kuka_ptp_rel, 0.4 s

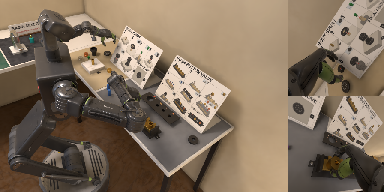R joints 79 35 -89 131 43 -96 96, 402 -77 75, 1 0 -100, 100 -3 1, 41, tips 14 19 124, 24 73 125, 7 75 125, -10 43 56, -22 42 51. L joints -30 65 47 124 55 -63 12, 416 482 164, 31 22 -93, -95 4 -31, 56, tips 15 -11 124, 24 -82 125, 6 -83 125, -10 -40 66, -22 -39 60. Torso joints 379. Base. Camera 37 -1032 1037, 32 68 -66, 93 -36 8

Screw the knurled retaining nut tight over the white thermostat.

R: PTP_REL {A1 4.12, A2 -7.37, A3 -3.72, A4 -4.29, A5 6.82, A6 -10.44, A7 22.05}
R: GRIP(26.0)
R: SET_thumb({thumb_x 0.9, thumb_y -2.8, thumb_z 1.0})
R: SET_index({index_x -0.6, index_y 1.3, index_z -0.5})
R: SET_middle({middle_x 0.3, middle_y 0.9, middle_z 0.5})
L: PTP_REL {A1 0.03, A2 0.10, A3 0.13, A4 0.18, A5 0.02, A6 -0.22, A7 0.16}
L: GRIP(56.2)
